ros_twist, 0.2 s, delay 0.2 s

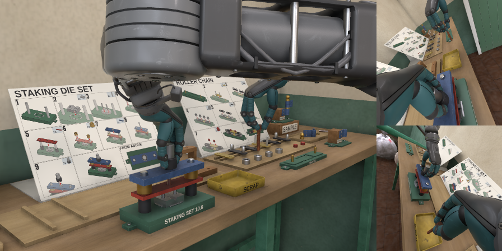R 497 25 175, 0 -1 -100, 56 83 -1, 6, tips 15 36 124, 21 56 125, 3 58 125, -12 52 122. L 513 297 124, 0 1 -100, -49 87 0, 29, tips 15 -26 124, 22 -69 125, 4 -70 126, -13 -65 122. Base. Camera -165 759 354, 78 -60 -18, -61 -80 0

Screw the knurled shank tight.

right_twist: {linear: {x: 0.000, y: 0.000, z: 0.000}, angular: {x: 0.00, y: 0.00, z: 0.00}}
right_gripper: {position: 0.000}
right_thumb: {thumb_x: 0.000, thumb_y: 0.000, thumb_z: 0.000}
right_index: {index_x: 0.000, index_y: 0.000, index_z: 0.000}
right_middle: {middle_x: 0.000, middle_y: 0.000, middle_z: 0.000}
right_ring: {ring_x: 0.000, ring_y: 0.000, ring_z: 0.000}
left_twist: {linear: {x: 0.000, y: -0.001, z: -0.002}, angular: {x: -0.01, y: 0.00, z: -2.17}}
left_gripper: {position: 0.014}
left_thumb: {thumb_x: 0.001, thumb_y: -0.018, thumb_z: -0.005}
left_index: {index_x: -0.001, index_y: 0.010, index_z: 0.000}
left_middle: {middle_x: 0.000, middle_y: 0.000, middle_z: 0.000}
left_ring: {ring_x: 0.000, ring_y: 0.000, ring_z: 0.000}
cmd_vel: {linear: {x: 0.000, y: 0.000}, angular: {z: 0.00}}
